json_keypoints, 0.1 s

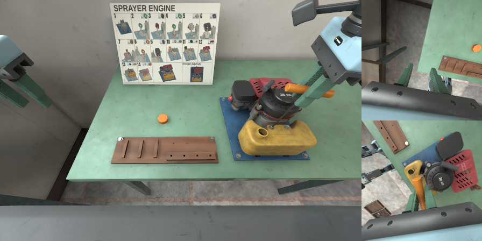R 412 -251 200, 0 0 -100, 97 -26 0, 15. L 414 320 188, 0 1 -100, 0 -100 -1, 44. Base. Head 0 54. Camera 212 0 397, 58 0 -81, 0 -100 0
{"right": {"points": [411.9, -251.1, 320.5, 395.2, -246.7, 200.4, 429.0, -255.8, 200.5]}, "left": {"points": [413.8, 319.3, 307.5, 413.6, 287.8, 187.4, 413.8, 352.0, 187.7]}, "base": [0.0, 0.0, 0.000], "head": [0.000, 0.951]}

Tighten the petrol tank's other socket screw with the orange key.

{"right": {"points": [412.0, -251.0, 320.5, 402.7, -248.1, 200.4, 421.7, -254.2, 200.5]}}
